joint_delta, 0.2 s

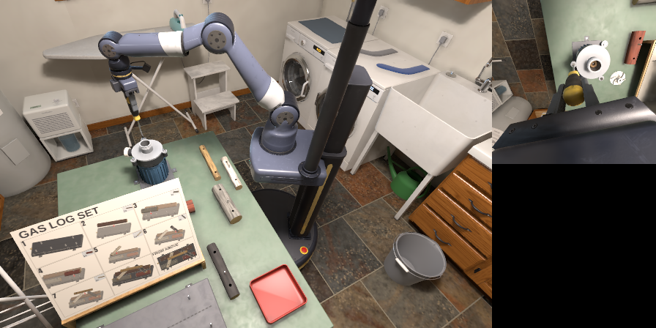R joints -3 47 47 0 86 -40, 637 30 1124, 0 1 -100, -68 74 1, 31. Torso joints 572. Base. Camera 197 848 1724, 0 -68 -74, -100 -4 5

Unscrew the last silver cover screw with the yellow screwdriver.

R500497509500492208491 B500500500
